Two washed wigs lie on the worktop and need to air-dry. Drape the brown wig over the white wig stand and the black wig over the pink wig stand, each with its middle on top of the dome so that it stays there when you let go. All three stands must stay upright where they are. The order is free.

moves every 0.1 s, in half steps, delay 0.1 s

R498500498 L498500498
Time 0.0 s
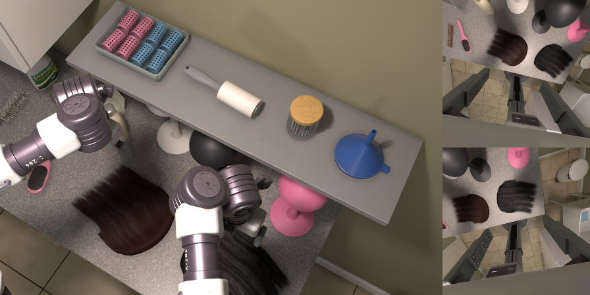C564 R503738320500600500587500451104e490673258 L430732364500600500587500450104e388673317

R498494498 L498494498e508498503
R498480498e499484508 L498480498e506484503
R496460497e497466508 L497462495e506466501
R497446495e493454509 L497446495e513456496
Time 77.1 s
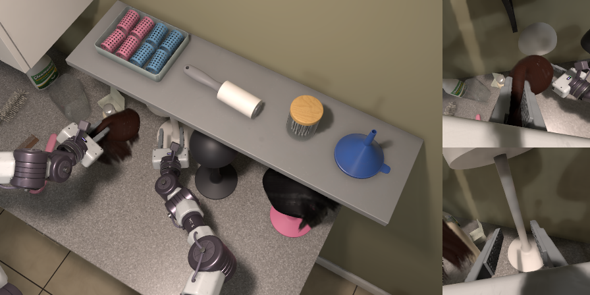C564 R453825429495521598600500505054e489780310 L413779408534553578570541442017e331726349

hold
hold
hold
hold
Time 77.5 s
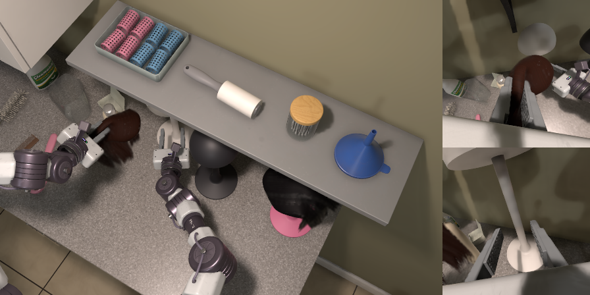C564 R454825428496521598600500504054e489780310 L413779407534552578570542442017e331726349

R503500496 L499498496
R505500495
hold
hold
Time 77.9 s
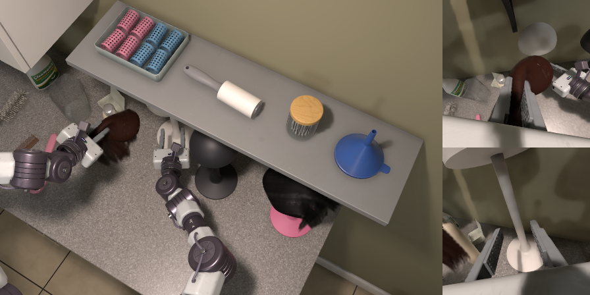C564 R455826429496521598600500504054e489780310 L413779407534552578570541442017e330726349

R501498496
hold
hold
hold
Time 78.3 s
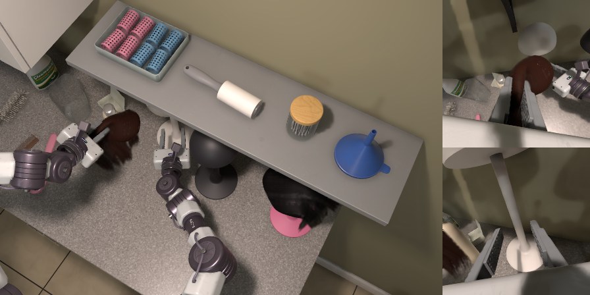C564 R455826429496521598600500504054e490780310 L413779407534552578570541442017e331726349

hold
hold
hold
hold
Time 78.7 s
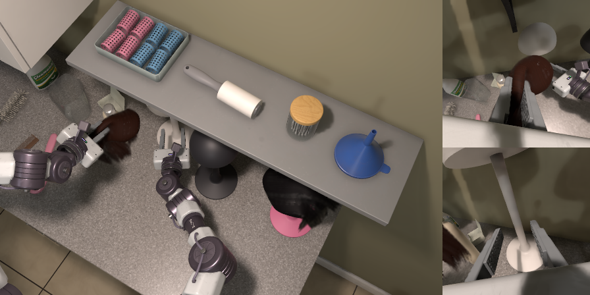C564 R455826429496521598600500504054e490780310 L413779407534552578570541442017e331726349

hold
hold
hold
hold
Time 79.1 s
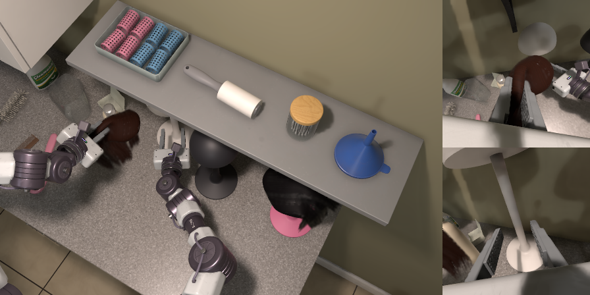C564 R455826429496521598600500504054e490780310 L413779407534552578570541442017e331726349

hold
hold
hold
hold
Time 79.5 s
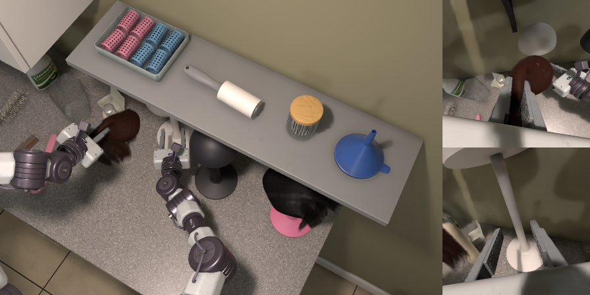C564 R455826429496521598600500504054e490780310 L413779407534552578570541442017e331726349

hold
hold
hold
hold
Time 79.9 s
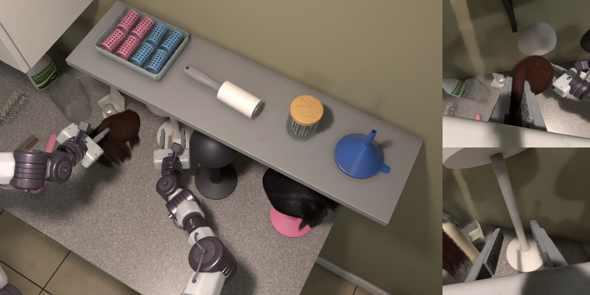C564 R455826429496521598600500504054e490780310 L413779407534552578570541442017e331726349

hold
hold
hold
hold
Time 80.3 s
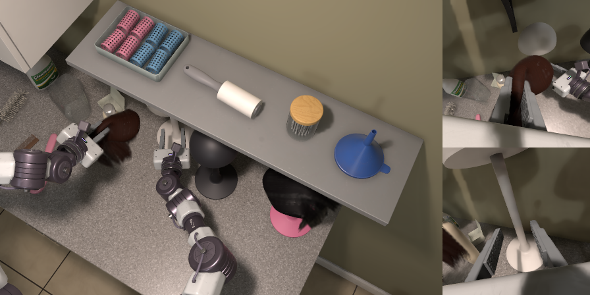C564 R455826429496521598600500504054e490780310 L413779407534552578570541442017e331726349

hold
hold
hold
hold
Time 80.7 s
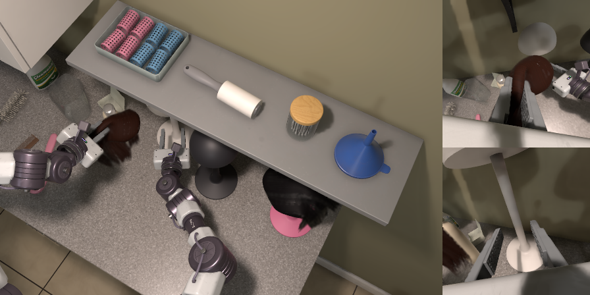C564 R455826429496521598600500504054e490780310 L413779407534552578570541442017e331726349

hold
hold
hold
hold
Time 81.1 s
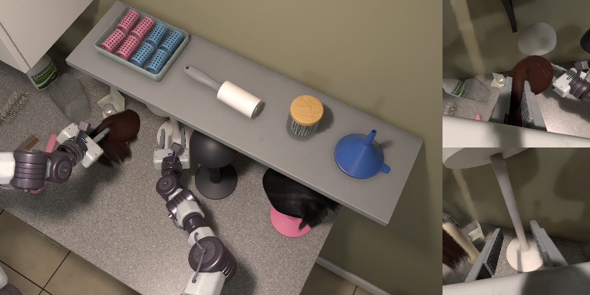C564 R455826429496521598600500504054e490780310 L413779407534552578570541442017e331726349

hold
R501496496 L501496496
Re495502503 Le498510500
Re497504504 Le499516496
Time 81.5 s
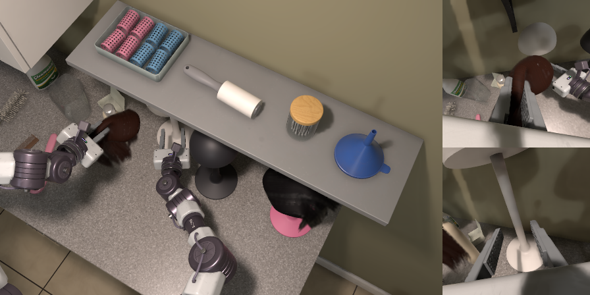C564 R455826429496521598600500504054e490780310 L413779407534552578570541442017e331726349

R501496496e502510502 L501496496e499522494
Re504512501 Le499522492
Re504516501 Le499524492
Re504518501 Le500528490
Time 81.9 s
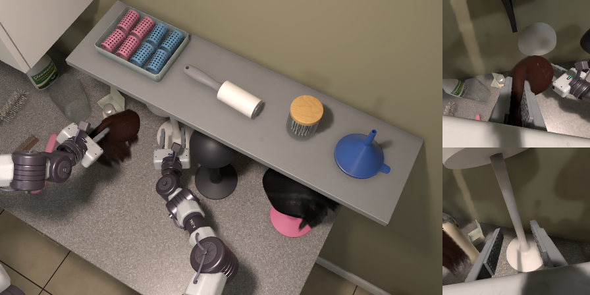C564 R455826429496521598600500504054e491781310 L413779407534552578570541442017e330729347

Re504520499 Le500530490
Re504520499 Le502532488
Re504520499 Le502530490
Re502520498 Le504530490
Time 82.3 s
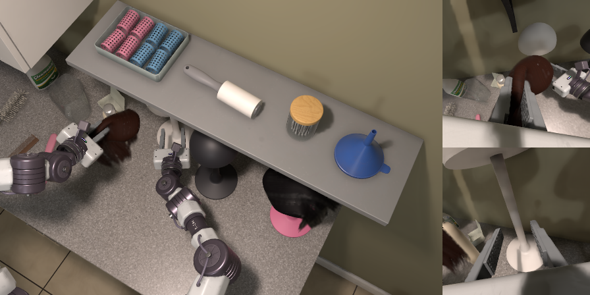C564 R455825429496521598600500504054e492784309 L413779407534552578570541442017e330734345

Re500520500 Le503526492
R501498496e500518500 Le503526492
Re498516500 L501496496e503522494
R501500496 L501498496e503518496
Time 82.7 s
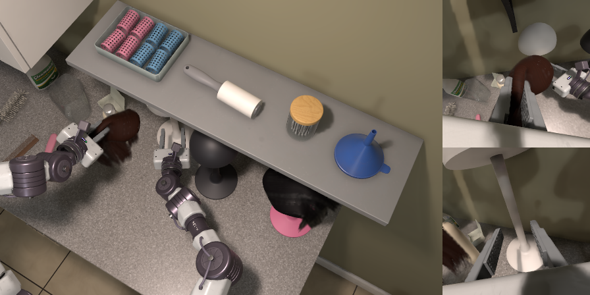C564 R455825429496521598600500504054e494787309 L413779407534553578570541442017e330739342

L501498496e504512501
Le504508503
hold
hold
